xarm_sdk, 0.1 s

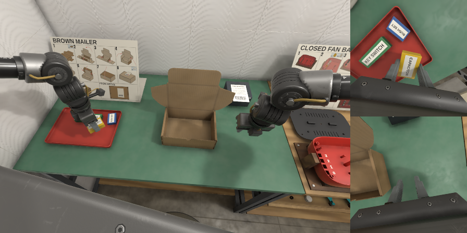R 527 -161 123, 28 5 -96, 16 -99 0, 31. L 424 446 87, 0 0 -100, -66 -75 0, 44. Base. Head 14 54. Camera 120 18 695, 57 14 -81, 24 -97 0
right.set_servo_cartesian([526.7, -160.6, 122.9, 180.0, -16.4, 9.4])
right.set_gripper_position(237)
left.set_servo_cartesian([424.2, 445.9, 87.4, -179.9, -0.2, -41.1])
left.set_gripper_position(341)
base.move(0.0, 0.0, 0.0)
head.move(14.0, 54.1)

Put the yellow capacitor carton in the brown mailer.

right.set_servo_cartesian([527.4, -160.7, 122.7, 180.0, -16.4, 9.4])
left.set_servo_cartesian([435.8, 380.5, 100.5, -179.9, -0.1, -29.3])
left.set_gripper_position(325)
base.move(0.1, 0.0, 0.0)
head.move(14.0, 54.0)
